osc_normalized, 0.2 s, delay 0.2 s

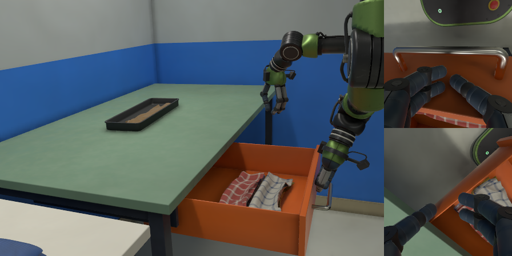R 354 -266 882, 7 0 -100, -76 64 -6, 28, tips 0 -23 145, 12 22 147, -12 22 147. L 168 28 742, 27 -26 -93, 22 95 -21, 4, tips 0 11 146, 12 -10 147, -12 -10 146. Base. Camera 136 1033 1204, 36 -89 -28, -93 -36 -5

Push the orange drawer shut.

[0.000, 0.000, 0.000, 0.000, 0.000, 0.000, 0.56, 0.000, 0.000, 0.000, 0.000, 0.000, 0.000, 0.000, 0.000, 0.000, 0.122, -0.001, -0.001, 0.009, -0.028, 0.008, 0.94, 0.000, 0.000, 0.000, 0.000, 0.000, 0.000, 0.000, 0.000, 0.000, 0.000, 0.000, 0.000]
